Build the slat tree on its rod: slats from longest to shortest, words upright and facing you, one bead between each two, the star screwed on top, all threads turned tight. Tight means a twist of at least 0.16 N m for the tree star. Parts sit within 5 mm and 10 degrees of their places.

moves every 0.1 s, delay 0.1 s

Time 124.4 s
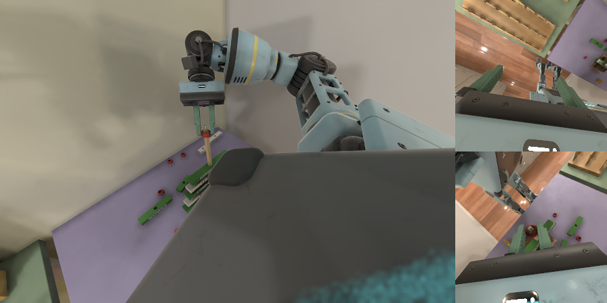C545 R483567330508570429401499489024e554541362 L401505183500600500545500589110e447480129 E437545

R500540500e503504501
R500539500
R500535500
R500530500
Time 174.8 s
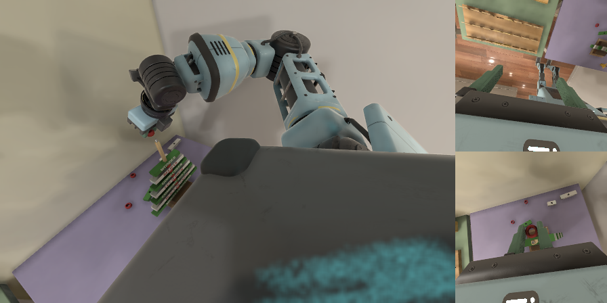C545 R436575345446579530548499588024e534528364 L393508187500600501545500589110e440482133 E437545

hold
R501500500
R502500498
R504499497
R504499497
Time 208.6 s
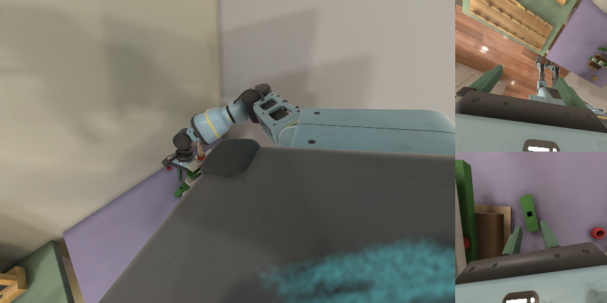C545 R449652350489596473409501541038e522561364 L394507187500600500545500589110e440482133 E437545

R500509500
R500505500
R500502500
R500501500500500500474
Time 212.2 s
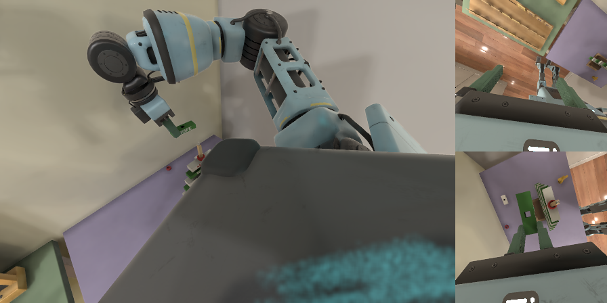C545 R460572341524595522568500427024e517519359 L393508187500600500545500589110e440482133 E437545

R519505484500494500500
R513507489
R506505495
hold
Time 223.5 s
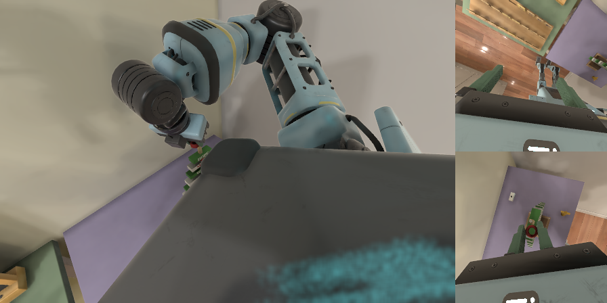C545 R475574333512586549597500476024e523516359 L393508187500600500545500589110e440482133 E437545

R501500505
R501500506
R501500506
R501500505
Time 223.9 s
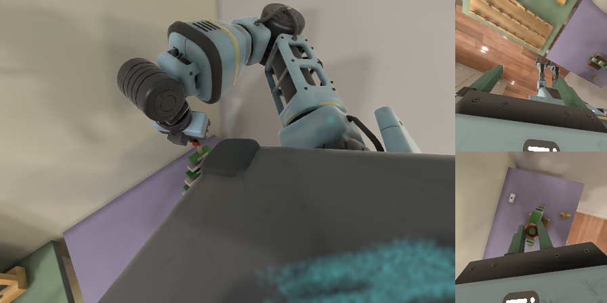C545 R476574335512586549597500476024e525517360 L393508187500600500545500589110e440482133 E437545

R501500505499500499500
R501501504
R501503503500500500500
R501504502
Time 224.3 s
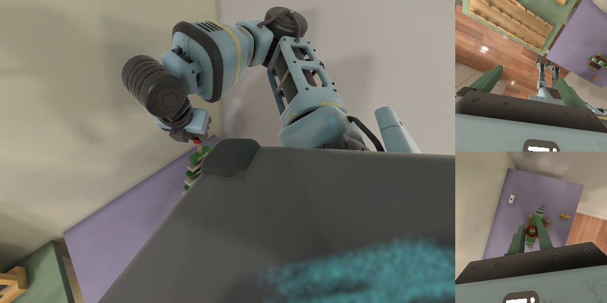C545 R476574338513586548597499476024e527519361 L393508187500600500545500589110e440482133 E437545

R500505501
R500505500
R500505500
R500505500e499498499
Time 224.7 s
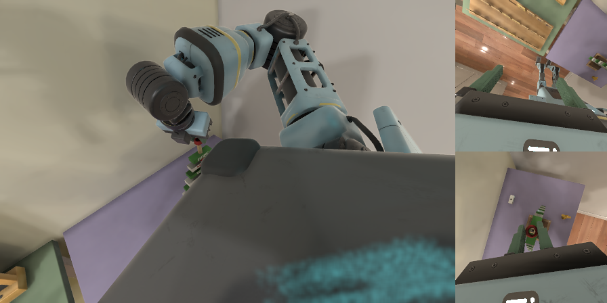C545 R476576338513586549597499477024e527520361 L393508187500600500545500589110e440482133 E437545

R500505500
R500505500
R500506500
R500505500
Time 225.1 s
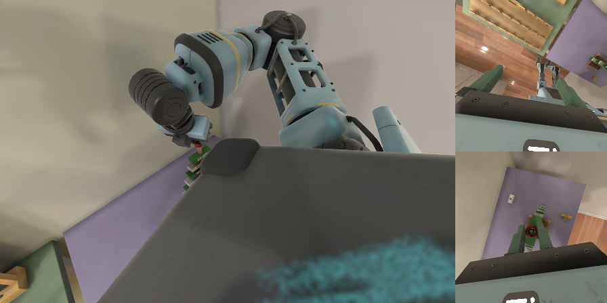C545 R476579338513586549597499477024e527520361 L393508187500600500545500589110e440482133 E437545

R500505500
R500505500
hold
hold
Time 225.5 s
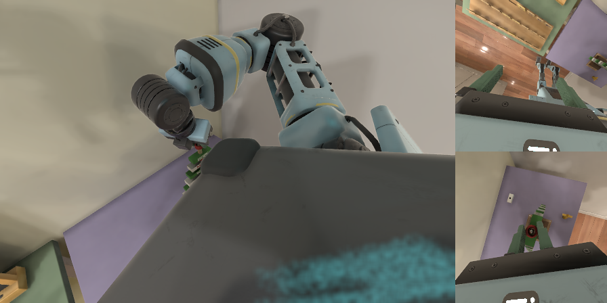C545 R476581338513586549597499477024e526521362 L393508187500600500545500589110e440482133 E437545

R500500500
hold
R500501500
R500505500
R500509500
R500510500
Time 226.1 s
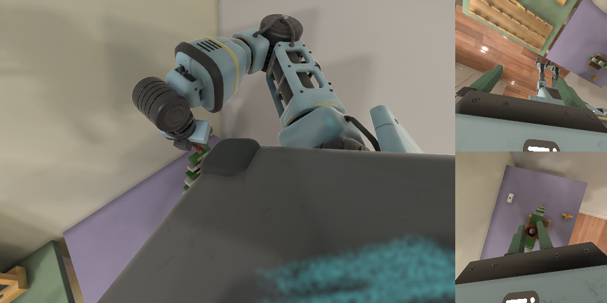C545 R476582338513586549597499477024e526521362 L393508187500600500545500589110e440482133 E437545

R500509500
R500507500
R500504500
hold
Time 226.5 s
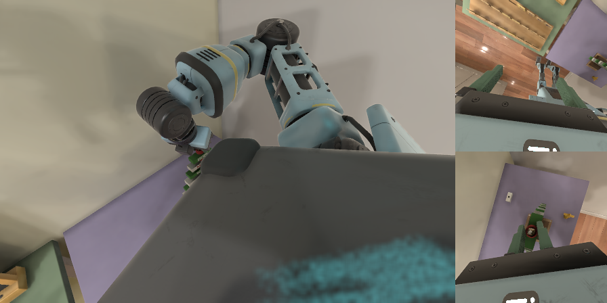C545 R476586338513586549597499477024e525523362 L393508187500600500545500589110e440482133 E437545

hold
R500500500500500500514
hold
hold
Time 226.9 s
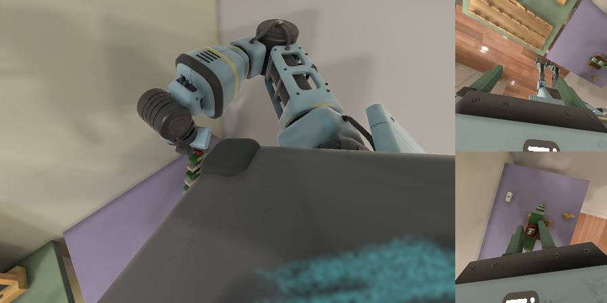C545 R476586338513586549597499477037e525523362 L393508187500600500545500589110e440482133 E437545

hold
R499499498
R496493490
R492488483500501500500
R487489486499502500500
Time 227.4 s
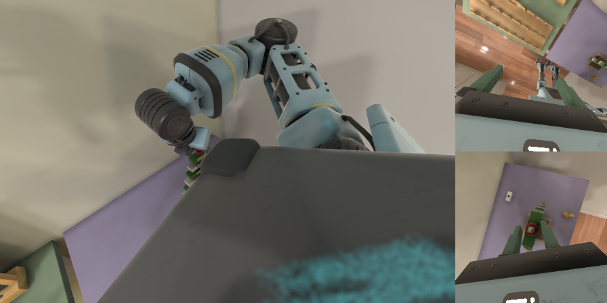C545 R475585336513586549597499477038e523522361 L393508187500600500545500589110e440482133 E437545

R482494497499504500500
R478504517498506500500e493501499
R475515535498508501500e499509503
R477525547497510502500e505517507
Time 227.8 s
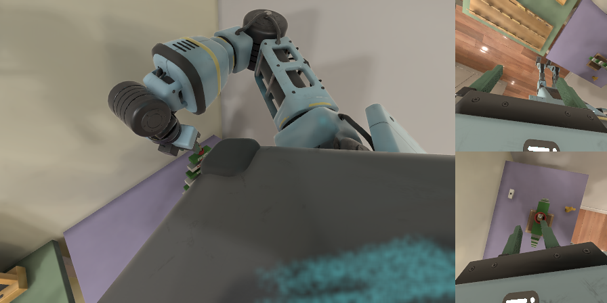C545 R468583336515587547596499471038e517520360 L393508187500600500545500589110e440482134 E437545

R481532551496511502500e506521509
R488538550495512503500e507522507
R495543548495514504500
R501547545494515505500
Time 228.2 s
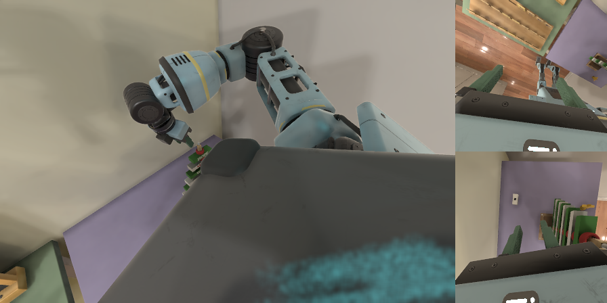C545 R460596356521590538589498455038e519527362 L393508187500600500545500589110e440482133 E437545

R503549543493514506500
R503549544492512506500
R500548545492510507500e503520502
R498547543493506508500e498519501
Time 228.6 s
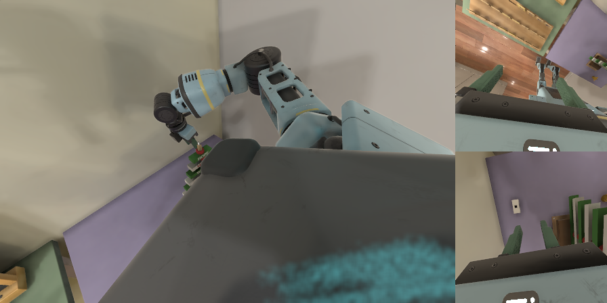C545 R461616375521595524578499438038e522538365 L393507187500600501545500589110e440482133 E437545

R497544539493503507500
R498542530495502505500
R497534520497502505500
R499527510
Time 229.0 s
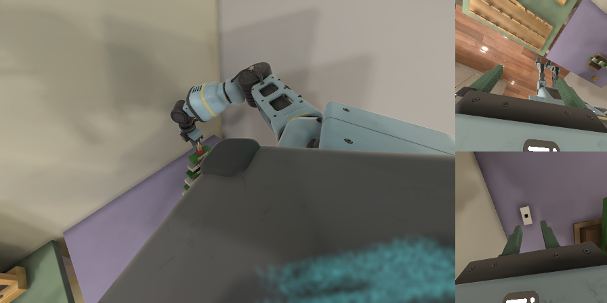C545 R460636392513598512574498432038e519548365 L393508187500600500545500589110e440482133 E437545

R500519504
R499509501
hold
hold
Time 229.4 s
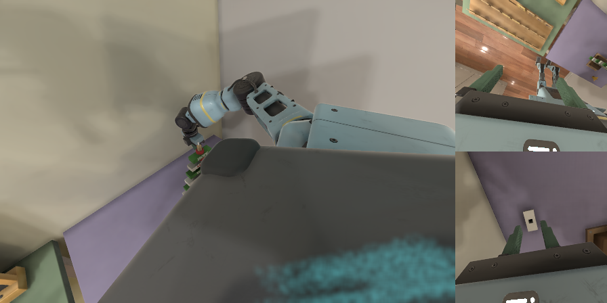C545 R460645395511599511573499432038e516553364 L393508187500600500545500589110e440482133 E437545

hold
R500508500
R500516500
R500521500
R499520500e491509497
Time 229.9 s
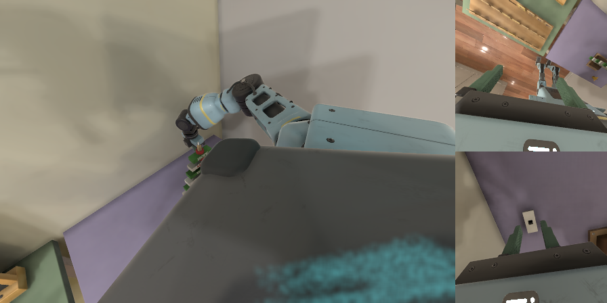C545 R460648395511599511573499432038e515555364 L393508187500600500545500589110e440482133 E437545

R500517500e492507497
R500513500e495506498
R500510500
R500506500
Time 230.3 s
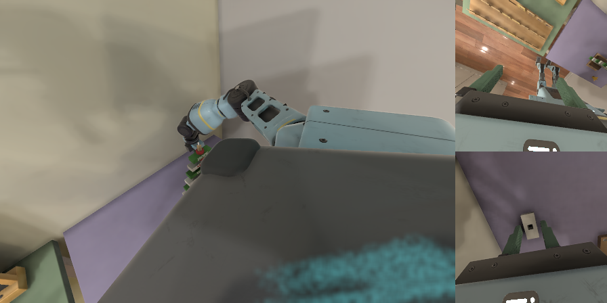C545 R459655395511599511573500432038e512558363 L393508187500600500545500589110e440482133 E437545

hold
R500501500500500500474
hold
R500500500
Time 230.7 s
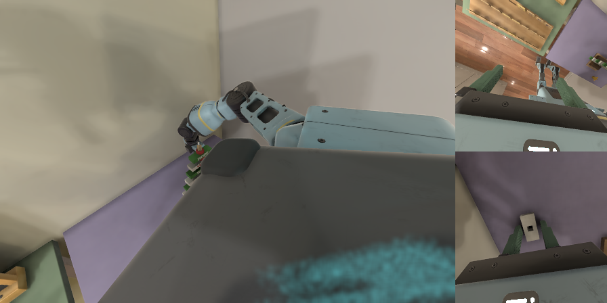C545 R459657395511599511573500432031e511559362 L393507187500600500545500589110e440482133 E437545

hold
R500497500
R501486499500501500500
R502472498500503500500
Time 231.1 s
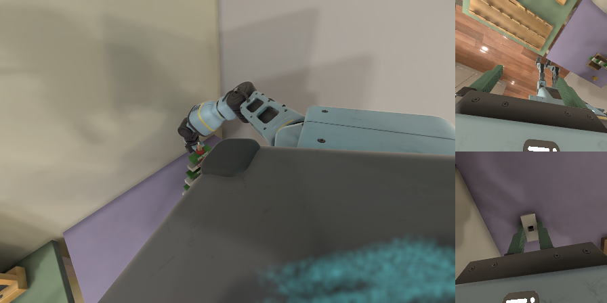C545 R459656395511599511573499432025e512559362 L393508187500600500545500589110e440482133 E437545

R504456495499511500500
R508446490499519500500e523471506
R511447486499525501500e525472505
R512455484499529500500
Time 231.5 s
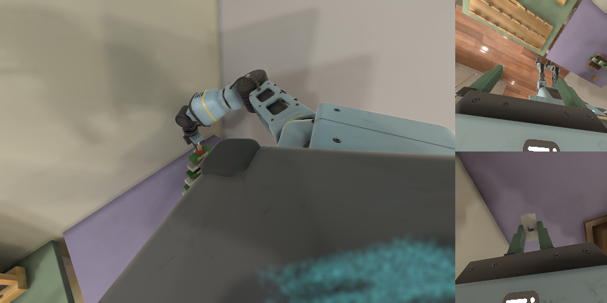C545 R461639392512599509562500421025e520549365 L393508187500600500545500589110e440482133 E437545

R513464483499531500500
R512469483500532500500
R512472483500532500500
R511472484499531500500
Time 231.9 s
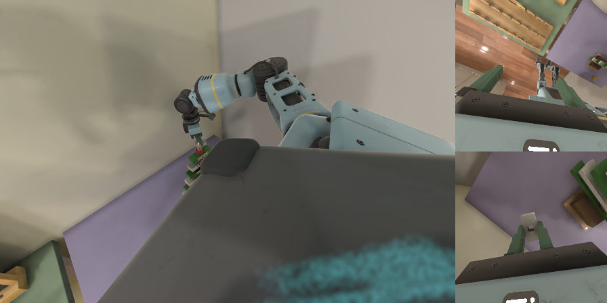C545 R466622385514599504520501402025e530543366 L393508187500600500545500589110e440482133 E437545

R511472484499531500500e519491499
R511472485500531500500
R510472485500531500500
R510473485499532500500
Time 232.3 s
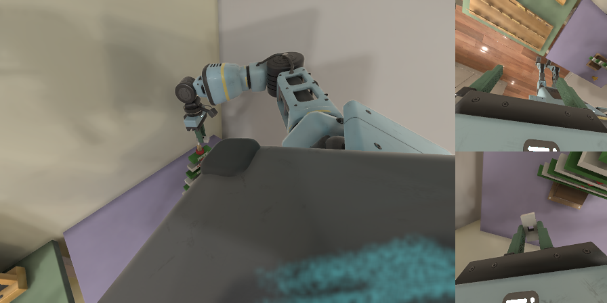C545 R471610378513599498474501404025e538540366 L393508187500600500545500589110e440482133 E437545

R509473486499532500500
R509473486499531499500
R509473485499531499500
R509474486500531499500
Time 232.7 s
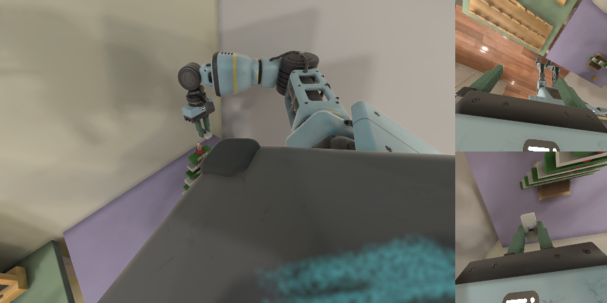C545 R475598372510599492432501427025e546539365 L393508187500600500545500589110e440482133 E437545

R509475485500531500500
R509476484499532500500
R510477482499532500500
R510478481499531500500
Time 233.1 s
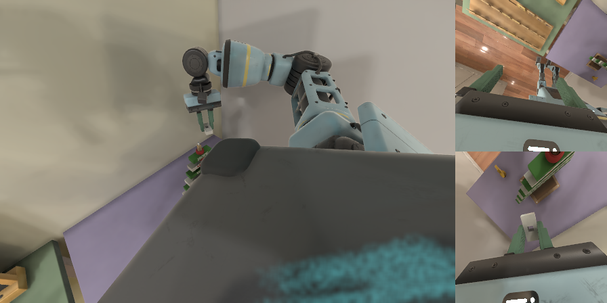C545 R479587365505599488406501466025e553540364 L393508187500600500545500589110e440482133 E437545

R510479480499531500500
R510481480500532500500
R509483478500531500500
R509485476499531500500
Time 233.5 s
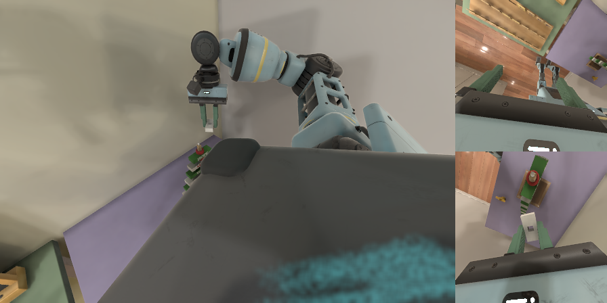C545 R484577357499599487401500513025e559541362 L393508187500600500545500589110e440482133 E437545

R508488475499530500500
R505492474499527499500
R501499474499522499500
R497505476500516500500
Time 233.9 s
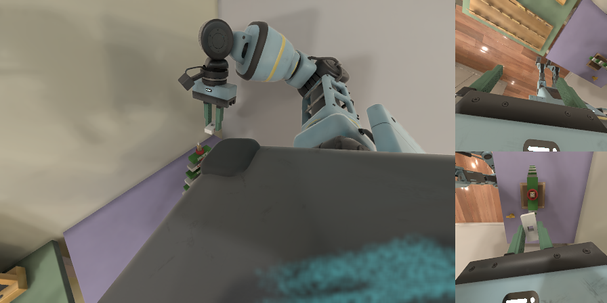C545 R487572346493599489416500554025e563542361 L393508187500600500545500589110e440482133 E437545

R495508481500509500500
R495508487500504500500
R497505493
R499502498
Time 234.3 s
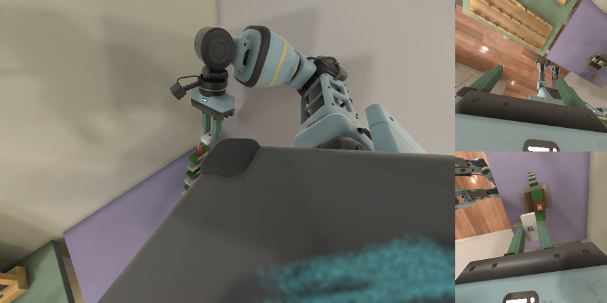C545 R485575337492599491426500567025e561542361 L393508187500600500545500589110e440482133 E437545

hold
hold
hold
R497500500
R495500500
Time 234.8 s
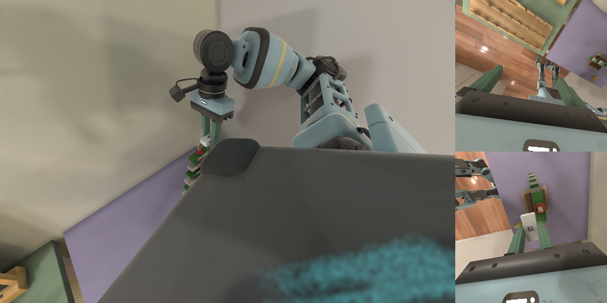C545 R485575337492599491426500567025e561542361 L393508187500600500545500589110e440482133 E437545

R495500500
R495500500
R495500500
R495500500
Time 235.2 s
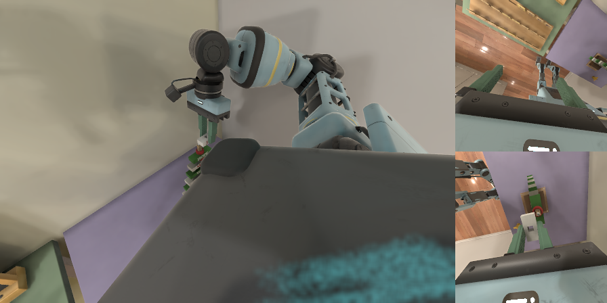C545 R482575337492599491426500567025e559541362 L393508187500600500545500589110e440482133 E437545

R494500501
R494500501
R495500500499500500500e497496499
R495500500e498495499
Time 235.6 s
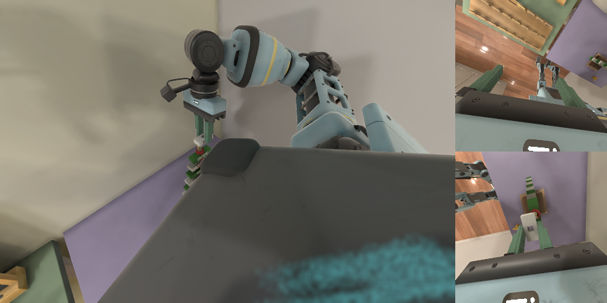C545 R480575337492599490426500567025e557540363 L393508187500600500545500589110e440482133 E437545

R494500500
R495501500
R495500500
R495500500
